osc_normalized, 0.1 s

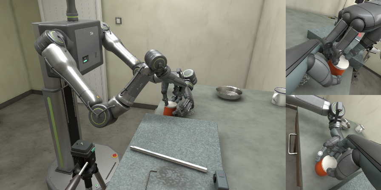R 672 -201 1004, 1 0 -100, 64 77 1, 39, tips 16 25 148, 29 80 149, 8 85 149, -12 51 67, -26 49 61. L 676 -200 953, -61 -58 -55, -69 73 0, 59, tips 17 -17 148, 28 -93 149, 7 -94 149, -12 -51 67, -26 -50 60. Camera 782 -1088 1421, -25 88 -40, 96 27 0

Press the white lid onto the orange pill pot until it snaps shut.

[0.000, -0.001, -0.020, 0.000, 0.000, 0.000, 0.57, 0.000, 0.000, 0.000, 0.000, 0.000, 0.000, 0.000, 0.000, 0.000, 0.000, 0.000, 0.000, 0.000, 0.000, 0.000, -0.002, 0.001, 0.001, 0.000, 0.000, 0.000, 0.24, 0.000, 0.000, 0.000, 0.000, 0.000, 0.000, 0.000, 0.000, 0.000, 0.000, 0.000, 0.000, 0.000, 0.000, 0.000]
